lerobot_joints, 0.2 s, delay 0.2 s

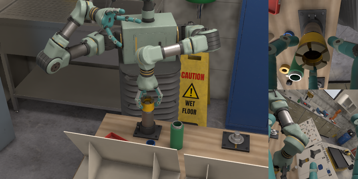R joints 90 48 -17 137 -123 92 -78, 380 -132 518, 67 74 -7, 74 -66 11, 142, tips 0 -82 147, 71 41 147, -71 41 147. L joints 111 5 -99 92 -100 100 -118, 443 -54 171, 0 1 -100, -99 -16 0, 62, tips 0 39 146, 34 -19 147, -33 -20 147. Torso joints 279. Camera 1808 -210 1151, -83 6 -55, 9 100 -2
{"right_j1.pos": 89.8, "right_j2.pos": 47.6, "right_j3.pos": -16.9, "right_j4.pos": 136.6, "right_j5.pos": -122.9, "right_j6.pos": 91.9, "right_j7.pos": -77.8, "right_grip.pos": 100, "right_thumb_x.pos": 0.0, "right_thumb_y.pos": -81.8, "right_thumb_z.pos": 146.7, "right_index_x.pos": 70.7, "right_index_y.pos": 40.8, "right_index_z.pos": 146.7, "right_middle_x.pos": -70.7, "right_middle_y.pos": 40.8, "right_middle_z.pos": 146.7, "left_j1.pos": 111.4, "left_j2.pos": 4.8, "left_j3.pos": -99.0, "left_j4.pos": 92.0, "left_j5.pos": -99.7, "left_j6.pos": 100.1, "left_j7.pos": -117.6, "left_grip.pos": 43, "left_thumb_x.pos": 0.0, "left_thumb_y.pos": 38.9, "left_thumb_z.pos": 146.2, "left_index_x.pos": 33.7, "left_index_y.pos": -19.1, "left_index_z.pos": 146.7, "left_middle_x.pos": -33.3, "left_middle_y.pos": -19.6, "left_middle_z.pos": 146.5, "t1.pos": 279.4}

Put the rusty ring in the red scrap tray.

{"right_j1.pos": 89.8, "right_j2.pos": 47.6, "right_j3.pos": -16.8, "right_j4.pos": 136.5, "right_j5.pos": -122.9, "right_j6.pos": 91.9, "right_j7.pos": -77.8, "right_grip.pos": 100, "right_thumb_x.pos": 0.0, "right_thumb_y.pos": -81.8, "right_thumb_z.pos": 146.7, "right_index_x.pos": 70.7, "right_index_y.pos": 40.8, "right_index_z.pos": 146.8, "right_middle_x.pos": -70.7, "right_middle_y.pos": 40.8, "right_middle_z.pos": 146.8, "left_j1.pos": 111.0, "left_j2.pos": 4.9, "left_j3.pos": -98.4, "left_j4.pos": 92.2, "left_j5.pos": -100.7, "left_j6.pos": 100.4, "left_j7.pos": -110.9, "left_grip.pos": 31, "left_thumb_x.pos": 0.0, "left_thumb_y.pos": 29.9, "left_thumb_z.pos": 145.2, "left_index_x.pos": 22.2, "left_index_y.pos": -13.1, "left_index_z.pos": 144.9, "left_middle_x.pos": -22.9, "left_middle_y.pos": -13.3, "left_middle_z.pos": 144.7, "t1.pos": 279.3}
